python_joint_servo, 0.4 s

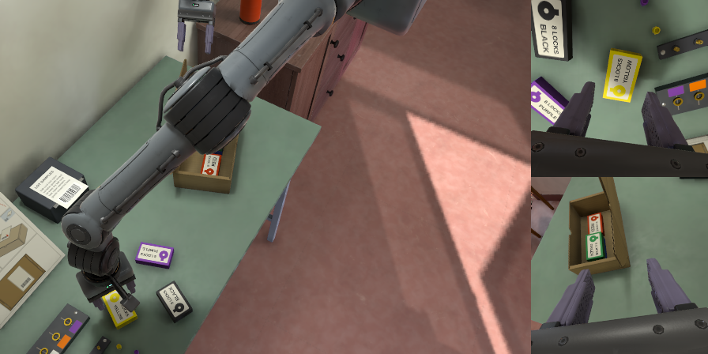R joints 83 8 -127 76 -13 33 -118, 426 115 991, -34 66 -67, 91 40 -7, 64. L joints 34 83 -93 60 -34 20 50, 200 746 874, 0 0 -100, 45 89 -1, 58. Torso joints 583. Base. Camera -156 937 1830, 20 -54 -82, -87 -49 11
right.servo_j([1.451, 0.137, -2.215, 1.333, -0.228, 0.584, -2.061])
right.gripper.move(0.064)
left.servo_j([0.600, 1.454, -1.625, 1.044, -0.592, 0.354, 0.881])
left.gripper.move(0.058)
torso.move(0.583)
base.move(0.000, 0.000, 0.000)

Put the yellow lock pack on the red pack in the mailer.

left.servo_j([0.563, 1.378, -1.634, 0.952, -0.547, 0.378, 0.885])
left.gripper.move(0.054)
